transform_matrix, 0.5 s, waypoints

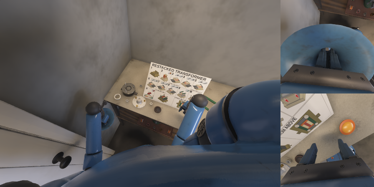R 278 -410 82, 7 -5 -100, -92 -40 -4, 67. L 400 146 53, 0 0 -100, -65 -76 0, 13. Base. Head -17 57. Camera 97 -20 798, 52 -16 -84, -30 -96 0
right matrix: 0.397 -0.916 0.066 0.278 -0.915 -0.400 -0.047 -0.410 0.070 -0.042 -0.997 0.082; gripper: 0.067
left matrix: 0.757 -0.654 -0.001 0.400 -0.654 -0.757 -0.004 0.146 0.002 0.003 -1.000 0.053; gripper: 0.013
base: 0.000 0.000 0.000
head: -0.301 0.999

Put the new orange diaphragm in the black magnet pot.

right matrix: 0.195 -0.981 0.009 0.216 -0.981 -0.195 -0.021 -0.471 0.022 -0.005 -1.000 0.061
left matrix: 0.757 -0.654 -0.001 0.400 -0.654 -0.757 -0.003 0.146 0.001 0.003 -1.000 0.054; gripper: 0.018
